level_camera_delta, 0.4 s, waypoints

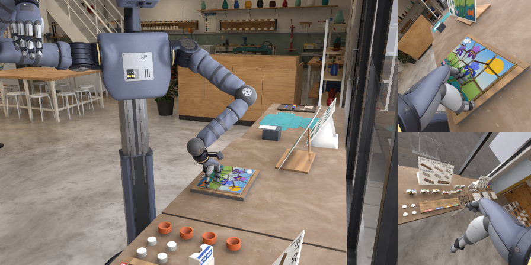R -446 57 958, 0 100 0, 35 0 -94, 96, tips 15 -12 123, 21 106 124, 4 106 125, -13 107 122, -28 104 102. L 49 650 1365, 1 100 0, -52 1 -85, 55, tips 15 -11 125, 24 -81 125, 7 -81 125, -10 -42 58, -22 -41 52. Camera 696, 0 29 96, 100 1 0

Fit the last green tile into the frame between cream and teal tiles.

R500500500500500500500 L487499479500500500499t500499500i500499500m499500500r500501508l501501505
